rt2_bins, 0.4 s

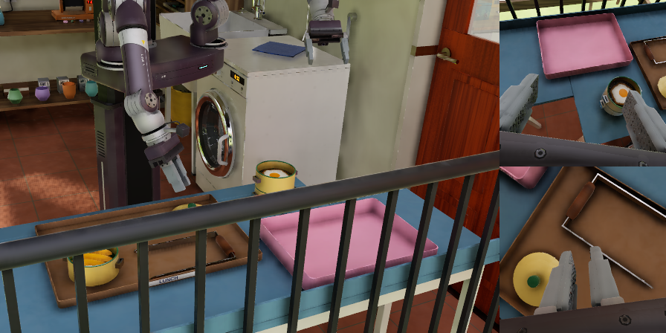R 483 -335 166, 44 18 -88, 35 -93 -1, 19. L 531 206 407, 57 -51 -64, -70 -71 -6, 94. Base. Camera 1448 -1246 851, -57 70 -43, 76 65 6

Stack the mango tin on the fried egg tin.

0 108 55 125 127 126 81 205 128 128 128 128 128 128 0 128 128 128
